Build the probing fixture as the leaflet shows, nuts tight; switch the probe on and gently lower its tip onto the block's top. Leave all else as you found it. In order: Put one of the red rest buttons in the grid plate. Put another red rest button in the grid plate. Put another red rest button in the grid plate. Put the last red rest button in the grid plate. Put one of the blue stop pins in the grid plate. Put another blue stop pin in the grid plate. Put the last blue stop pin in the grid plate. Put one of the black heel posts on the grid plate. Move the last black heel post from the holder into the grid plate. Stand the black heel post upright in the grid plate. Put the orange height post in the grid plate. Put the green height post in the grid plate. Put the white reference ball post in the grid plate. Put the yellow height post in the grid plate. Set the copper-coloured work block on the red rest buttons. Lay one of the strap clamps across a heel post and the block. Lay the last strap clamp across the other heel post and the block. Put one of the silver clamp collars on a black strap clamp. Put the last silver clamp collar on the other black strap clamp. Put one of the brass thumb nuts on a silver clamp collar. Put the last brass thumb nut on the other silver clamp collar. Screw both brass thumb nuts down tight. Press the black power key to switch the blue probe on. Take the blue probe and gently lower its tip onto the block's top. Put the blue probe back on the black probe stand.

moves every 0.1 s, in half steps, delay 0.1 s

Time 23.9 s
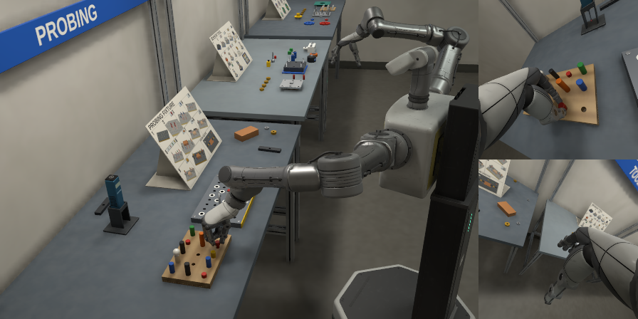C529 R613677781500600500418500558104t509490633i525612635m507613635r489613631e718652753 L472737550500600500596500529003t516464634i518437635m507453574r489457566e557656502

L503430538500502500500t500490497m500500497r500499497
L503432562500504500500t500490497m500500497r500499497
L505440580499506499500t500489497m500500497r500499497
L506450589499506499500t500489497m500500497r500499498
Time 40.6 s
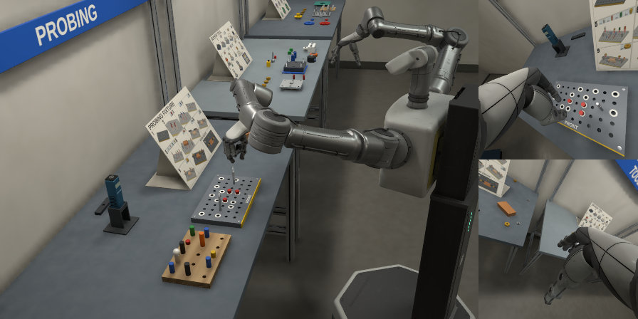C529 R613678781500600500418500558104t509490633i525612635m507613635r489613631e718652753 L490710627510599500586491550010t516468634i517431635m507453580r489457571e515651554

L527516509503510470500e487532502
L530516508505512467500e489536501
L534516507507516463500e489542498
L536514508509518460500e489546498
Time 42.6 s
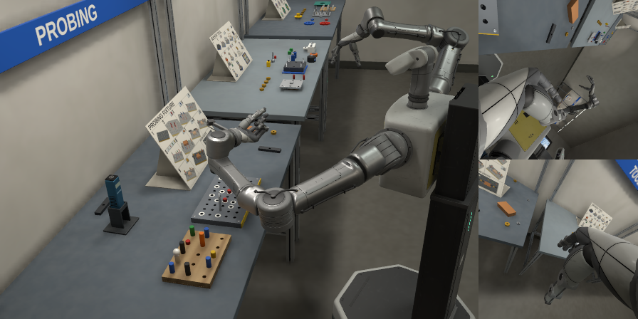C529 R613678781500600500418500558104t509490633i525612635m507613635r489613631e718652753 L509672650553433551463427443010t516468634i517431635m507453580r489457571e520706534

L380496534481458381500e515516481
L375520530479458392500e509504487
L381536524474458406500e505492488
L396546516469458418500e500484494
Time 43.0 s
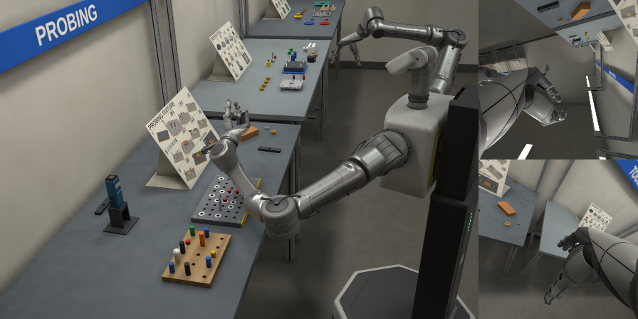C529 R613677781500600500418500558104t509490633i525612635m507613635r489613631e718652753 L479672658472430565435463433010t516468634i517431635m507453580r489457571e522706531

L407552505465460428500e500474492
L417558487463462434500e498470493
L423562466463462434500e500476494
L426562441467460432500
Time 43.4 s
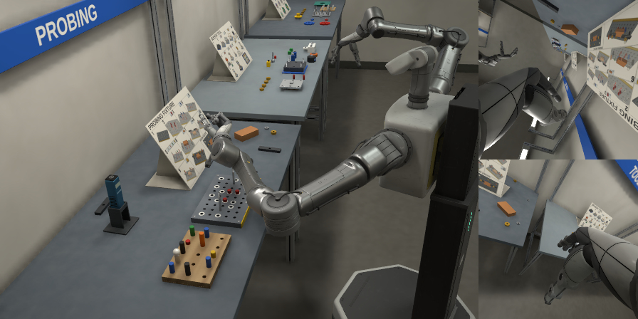C529 R613678781500600500418500558104t509490633i525612635m507613635r489613631e718652753 L456686657427473563441478422010t516468634i517431635m507453580r489457571e522701529

L428560413471458428500e506482487
L425554383479452425500e512480478
L432546357489446423500e516486474
L440534337498440422500e517494475
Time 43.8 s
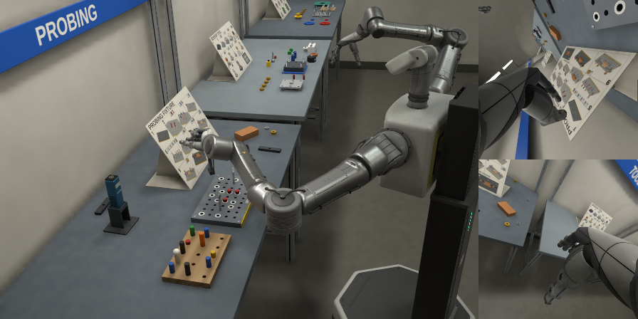C529 R613678781500600500418500558104t509490633i525612635m507613635r489613631e718652753 L439702635411528535461491409010t516468634i517431635m507453580r489457571e525697524

L455526329505436420500e520496475
L475518331509436425500e520492475
L495512344514440431500e520492475
L512504359514444437500e516494479
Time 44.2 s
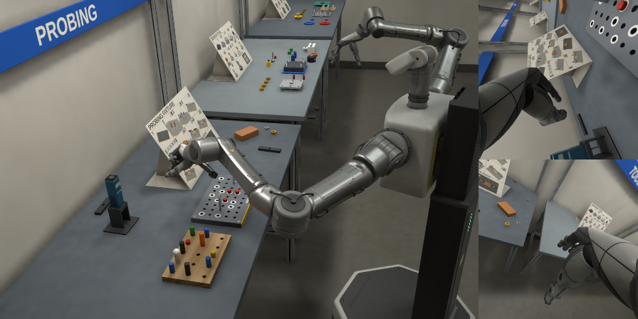C529 R613678781500600500418500558104t509490633i525612635m507613635r489613631e718652753 L431709597432574502504507400010t516468634i517431635m507453580r489457571e530696517

L524498376514450443500e517496481
L530494392513456447500e513492485
L534492409512462454500e513488485
L535490426509466460500e511488488
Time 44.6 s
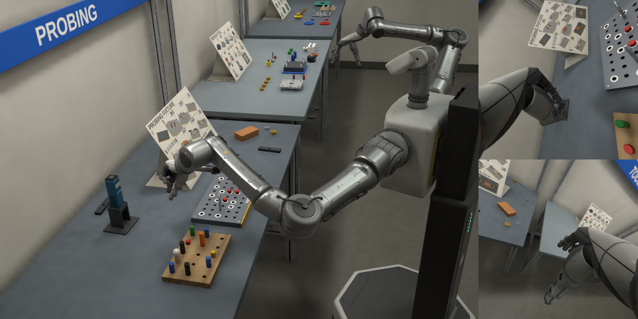C529 R613677781500600500418500558104t509490633i525612635m507613635r489613631e718652753 L437710571469595495541509409010t516468634i517431635m507453580r489457571e534695513

L534488439508472464500e507490493
L530488452508478470500e505490494
L526488462505482477500e504492496
L521488471502486483500
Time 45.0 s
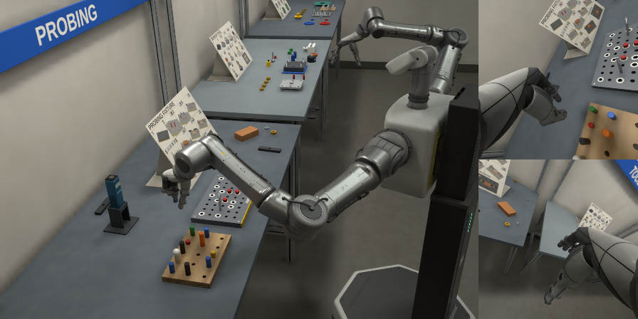C529 R613677781500600500418500558104t509490633i525612635m507613635r489613631e718652753 L445709559493600499559503419010t516468634i517431635m507453580r489457571e537694510

L515492484502492489500
L508494494
L504498498500498497500
hold
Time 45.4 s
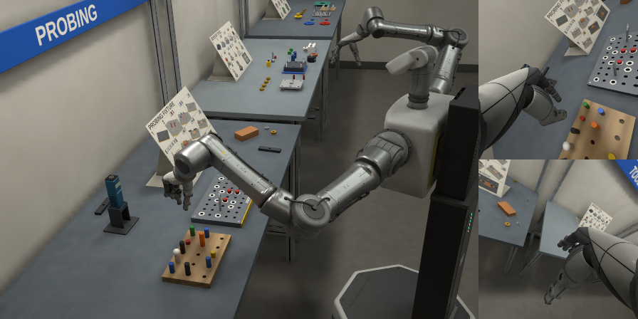C529 R613677781500600500418500558104t509490633i525612635m507613635r489613631e718652753 L447708556500600500563500423010t516468634i517431635m507453580r489457571e537693510

hold
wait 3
L504496501
hold
hold
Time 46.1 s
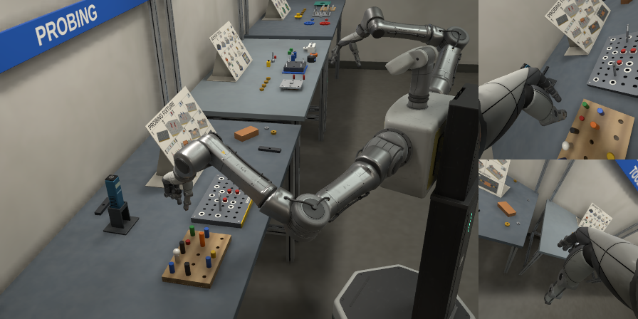C529 R613677781500600500418500558104t509490633i525612635m507613635r489613631e718652753 L448707556500600500564500423010t516468634i517431635m507453580r489457571e537693510

hold
L503518500
L503542500
L501568499
L501584499
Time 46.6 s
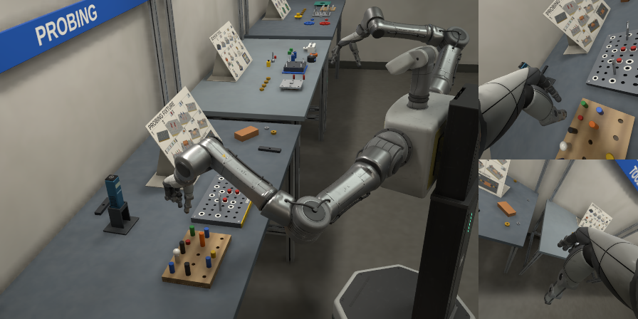C529 R613678781500600500418500558104t509490633i525612635m507613635r489613631e718652753 L448714556500600500564500423010t516468634i517431635m507453580r489457571e538698509

L504590498
L503586500t500502500i500498500
L503568500t499504500i499497500
L503546500i500497500
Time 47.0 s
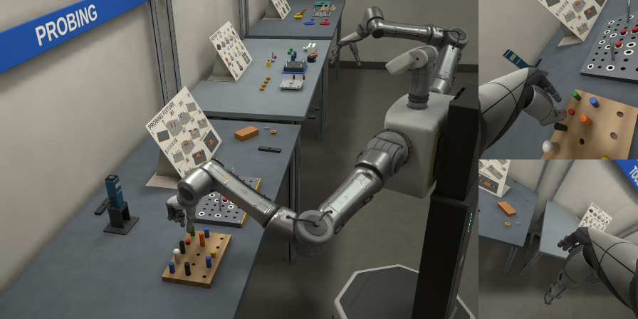C529 R613677781500600500418500558104t509490633i525612635m507613635r489613631e718652753 L448733556500600500564500423011t515469634i517430635m507453580r489457571e541708509

L503522500
Li500499500
L503498500
hold
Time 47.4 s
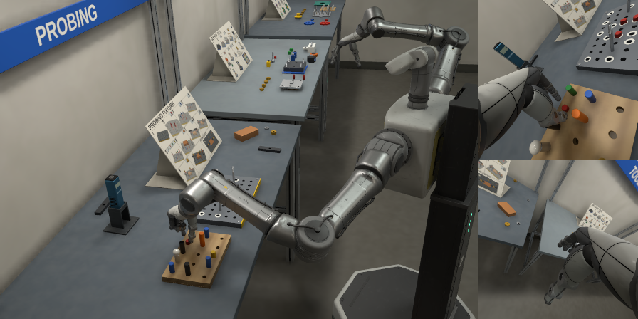C529 R613677781500600500418500558104t509490633i525612635m507613635r489613631e718652753 L448738556500600500564500423015t515472634i517428635m507453580r489457571e542710509

hold
L500506500
L499514501
L501518501
L501518501t501498500i500501500
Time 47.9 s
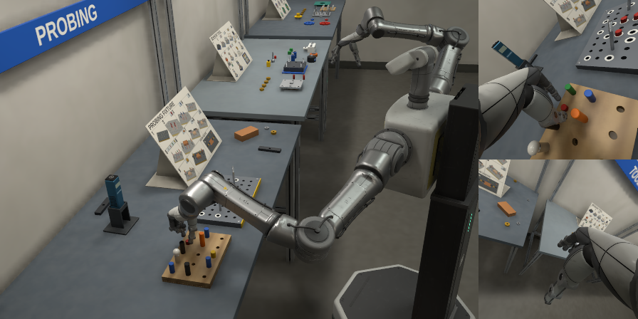C529 R613677781500600500418500558104t509490633i525612635m507613635r489613631e718652753 L447740556500600500564500423015t515472634i517428635m507453580r489457571e542711509

L503512500t501495500i500504500
L503504500t501495500
Lt501496500i500504500
Lt500496500i500505500
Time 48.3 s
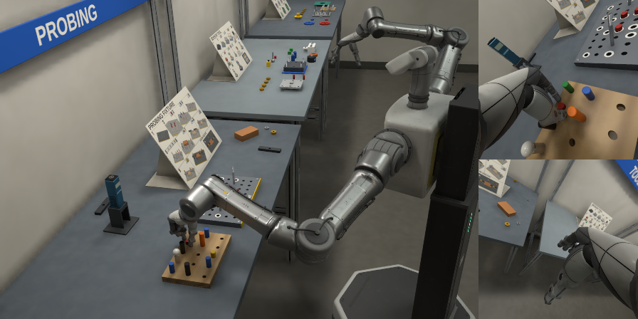C529 R613677781500600500418500558104t509490633i525612635m507613635r489613631e718652753 L447743556500600500564500423009t516467634i517430635m507453580r489457571e542712509

Lt500496500i500505500
Lt500498500i500503500
Lt500496499i501505499m500500499r500500499
Lt501492497i502509497m500500497r500500497
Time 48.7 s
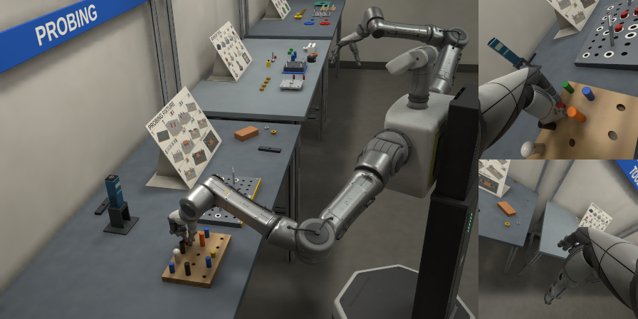C529 R613677781500600500418500558104t509490633i525612635m507613635r489613631e718652753 L447743556500600500564500423005t516464634i517434636m507453580r489457571e542712509

L501498499t501489497i502511496m500500496
L503486500t501490497r500500497
L503472503t501490497i501510497m500500497r500500497
L506452505t501489497m500500497r500500497
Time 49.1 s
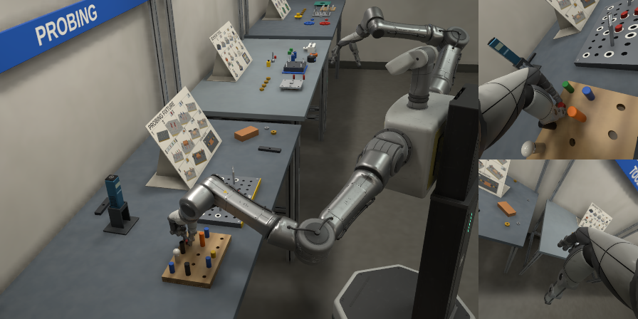C529 R613677781500600500418500558104t509490633i525612635m507613635r489613631e718652753 L447741556500600500564500423003t516463634i517436635m507453576r489456568e542711509

L512436514t501489497m500500497r500500497
L524428536t501490497m500500497r500499497
L537430558
L546440569t501490497m500500497r500499497
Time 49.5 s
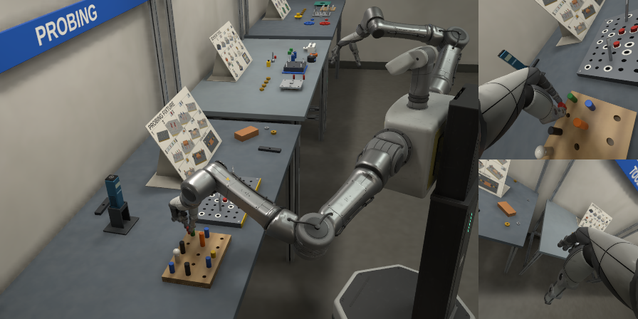C529 R613677781500600500418500558104t509490633i525612635m507613635r489613631e718652753 L451728562500600500564500423002t516463634i517436635m507453573r489456564e541705508

L550450575
L554462581t501490497m500500497r500499498
L554472584
L555480585t501490497m500499498r500498499
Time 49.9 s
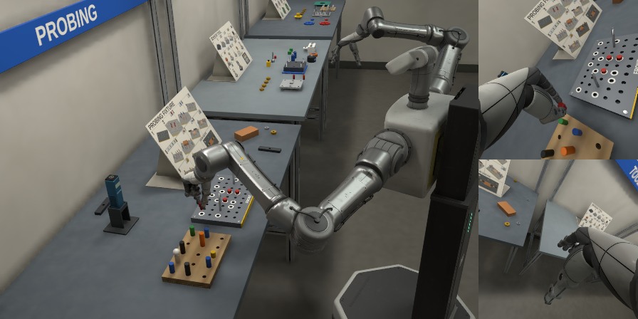C529 R613677781500600500418500558104t509490633i525612635m507613635r489613631e718652753 L462718579500600499564500423003t516463634i517436635m507453570r489455561e539701509

L557490586
L557504586
L555516585
L551536578
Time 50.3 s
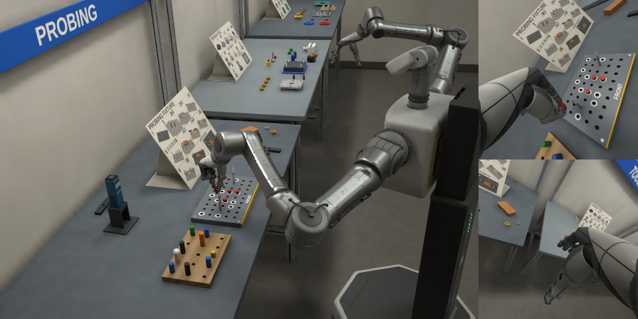C529 R613678781500600500418500558104t509490633i525612635m507613635r489613631e718652753 L474718598500600499564499423003t516463634i517436635m507452568r489453560e535701512

L544554567
L532566548
L520570529
L511560512
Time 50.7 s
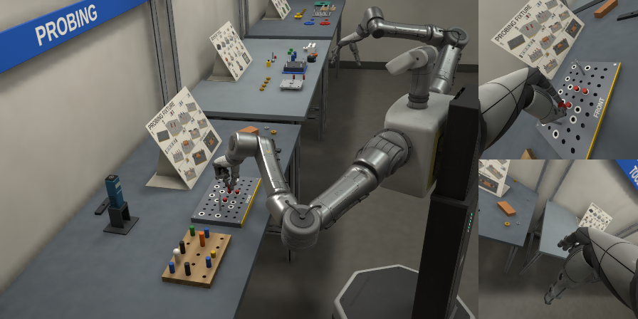C529 R613678781500600500418500558104t509490633i525612635m507613635r489613631e718652753 L482730611500600499564500423003t516463634i517436635m507452568r489453560e534709516

L504542501
L501520499
L501506499
hold
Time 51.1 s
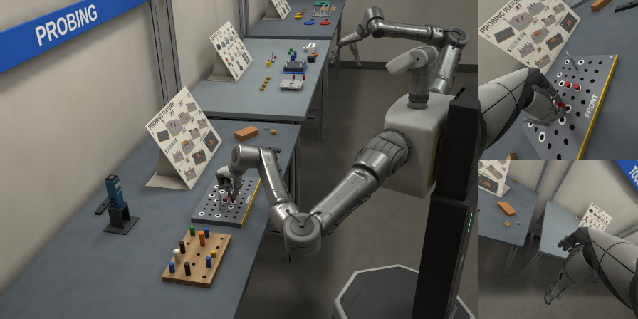C529 R613677781500600500418500558104t509490633i525612635m507613635r489613631e718652753 L483738612500600500564500423003t516463634i517436635m507452568r489453560e535713516

hold
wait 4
L500498497
hold
hold
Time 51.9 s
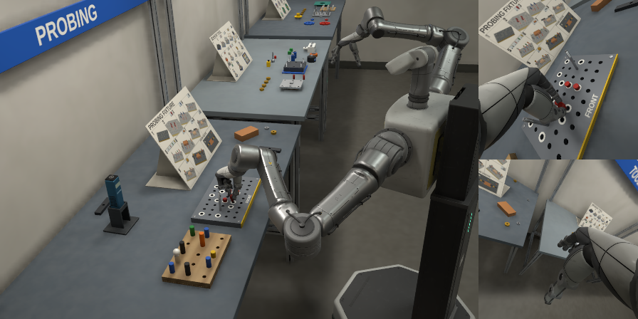C529 R613678781500600500418500558104t509490633i525612635m507613635r489613631e718652753 L482738612500600500564500423003t516463634i517436635m507452568r489453560e535713516

hold
L504500501
L506500503
L504502501
L503502500
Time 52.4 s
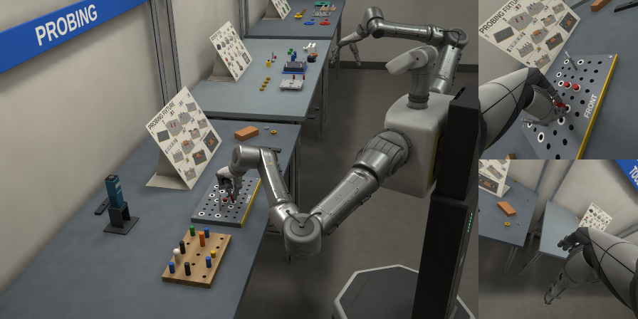C529 R613678781500600500418500558104t509490633i525612635m507613635r489613631e718652753 L483739612500600500564500423003t516463634i517436635m507452568r489453560e535713516

L501504499
L501508499
L501514499
L501518499t500492498i501508498
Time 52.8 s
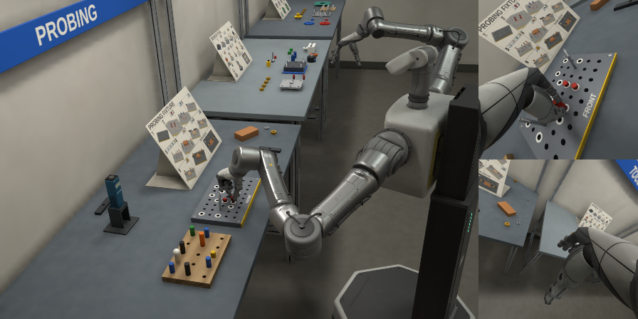C529 R613678781500600500418500558104t509490633i525612635m507613635r489613631e718652753 L483741612500600500564500423003t516463634i517436635m507452568r489453560e536715516

L501514499t500497499i500503499
L501508499t500501500i500499500
hold
Lt500501500i500499500
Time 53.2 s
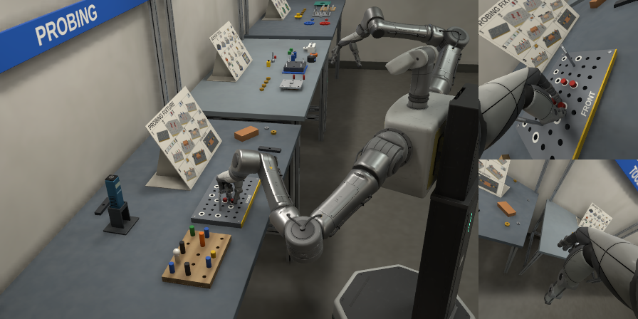C529 R613678781500600500418500558104t509490633i525612635m507613635r489613631e718652753 L483743612500600500564500423005t516464634i517435635m507452568r489453560e536716516

Li500499500
Lt500502500i500497500
Lt500502500
Li499496500
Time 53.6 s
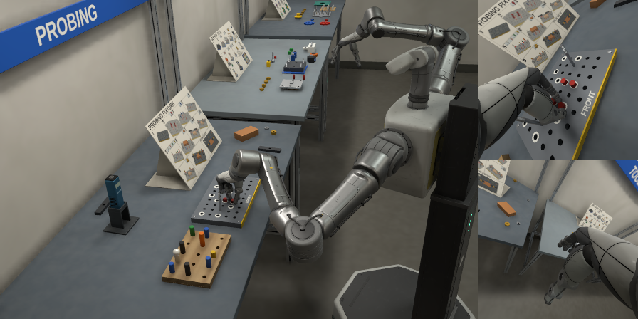C529 R613678781500600500418500558104t509490633i525612635m507613635r489613631e718652753 L483743612500600500564500423007t516466634i517433635m507452568r489453560e536716516

Lt500502500
hold
L501496499t499504500i499496501
L501480499t499506500i499494501m500499504r500502505
L500460497t499504500m500501505r500503507
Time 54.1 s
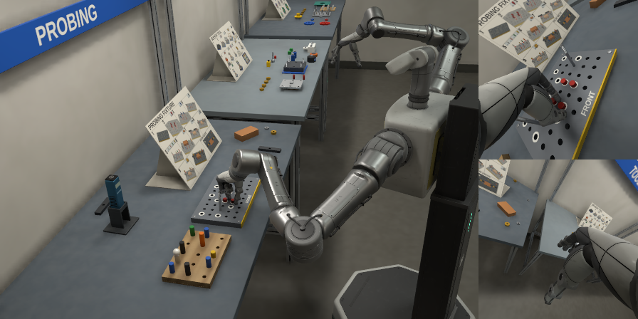C529 R613678781500600500418500558104t509490633i525612635m507613635r489613631e718652753 L483741612500600500564500423014t515470634i516428636m507452569r489454561e536715516

L497440489i500499500m499501509r500503507
L492424476r500501506
L484426453m499499504
L474436430m500500502r500500503e518458471
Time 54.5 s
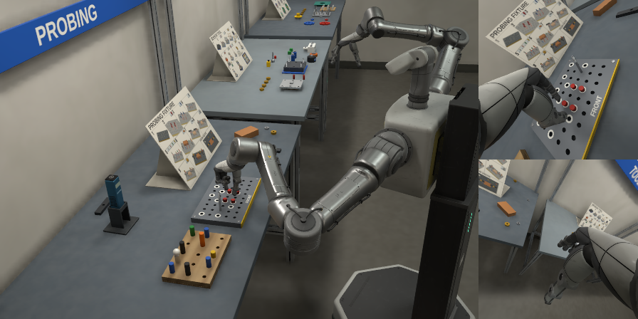C529 R613678781500600500418500558104t509490633i525612635m507613635r489613631e718652753 L481727607500600500564500423016t515472634i516426636m507453577r489456570e536705513

L466454415m500500502e524480473
L463472410m500500502
L461488406m500500502
L461500403
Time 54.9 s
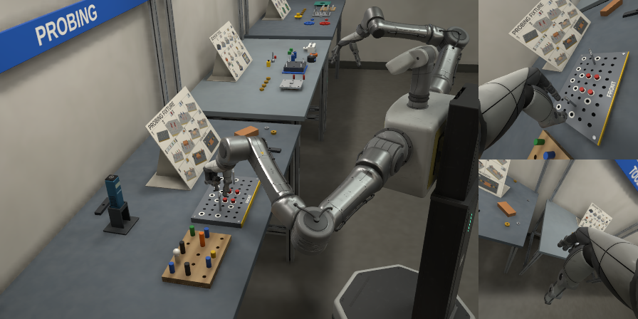C529 R613678781500600500418500558104t509490633i525612635m507613635r489613631e718652753 L472720588500600501564501423016t515472634i516426636m507453579r489457571e542702507

L461512403
L463524407
L468538422497500500500
L476548440
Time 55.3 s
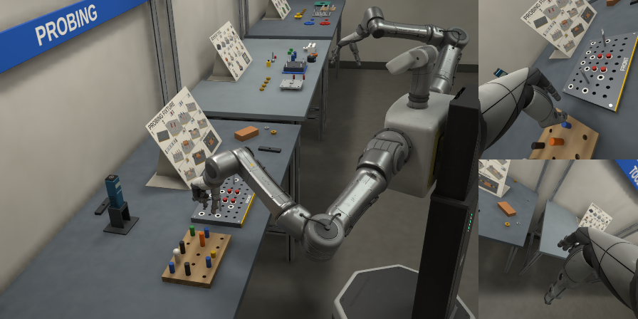C529 R613677781500600500418500558104t509490633i525612635m507613635r489613631e718652753 L464725568500600501563501423016t515472634i516426636m507453580r489457571e547706503

L488546465
L496538486
L501522499
hold
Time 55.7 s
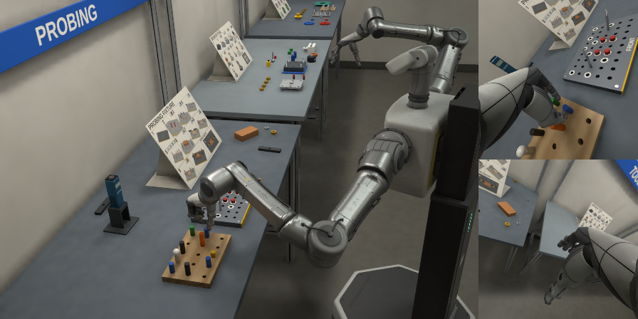C529 R613677781500600500418500558104t509490633i525612635m507613635r489613631e718652753 L462734564500600500563500423016t515472634i516426636m507453580r489457571e549710503

L503498500
hold
hold
L501506501
L501514501
